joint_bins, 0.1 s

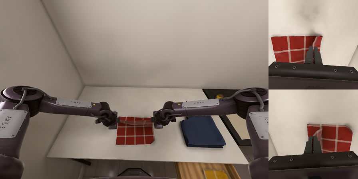R joints 82 37 -124 102 -39 -33 56, 479 -157 950, 39 1 -92, -92 -2 -39, 2. L joints 82 33 -125 101 -42 -34 62, 476 143 945, 39 1 -92, 92 2 39, 2. Torso joints 933. Base. Head 0 46. Camera 138 1 1646, 69 0 -72, 0 -100 0

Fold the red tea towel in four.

123 129 127 130 135 120 124 8 123 129 127 129 133 121 125 8 127 128 128 128 128 128
